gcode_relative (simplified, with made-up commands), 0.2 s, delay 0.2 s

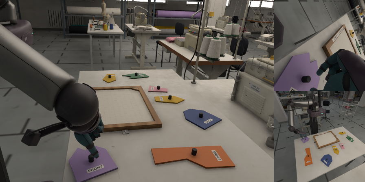R 334 -320 48, 31 5 -95, -18 98 -1, 16, tips 15 25 124, 16 69 125, 7 44 74, -10 40 66, -22 39 59. Base. Camera 310 -785 427, 27 87 -40, 96 -27 4

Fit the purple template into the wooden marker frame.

G91 G1 X-0.3 Y-0.1 Z0.4 A0.0 B0.0 C0.0 S19.2
